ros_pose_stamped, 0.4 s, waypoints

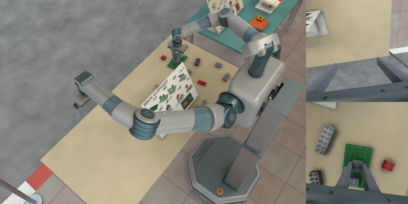R 683 -251 38, 0 0 -100, 99 12 -1, 31. L 645 567 456, 21 0 -98, 0 100 0, 128. Base. Camera -126 924 1658, 37 -40 -84, -78 -63 -4
right_pose: {position: {x: 0.6825, y: -0.2509, z: 0.0382}, orientation: {x: -0.662, y: -0.749, z: 0.003, w: 0.001}}
right_gripper: {position: 0.0306}
left_pose: {position: {x: 0.6450, y: 0.5667, z: 0.4558}, orientation: {x: 0.001, y: 0.994, z: 0.000, w: 0.106}}
left_gripper: {position: 0.1280}
base: {forward: 0.0000, left: 0.0000, turn_left: 0.000}

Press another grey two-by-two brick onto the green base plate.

right_pose: {position: {x: 0.6814, y: -0.2510, z: 0.0292}, orientation: {x: -0.665, y: -0.746, z: -0.002, w: -0.002}}
right_gripper: {position: 0.0001}
left_pose: {position: {x: 0.6454, y: 0.5670, z: 0.4555}, orientation: {x: 0.001, y: 0.994, z: 0.000, w: 0.106}}
base: {forward: -0.0001, left: -0.0002, turn_left: 0.000}
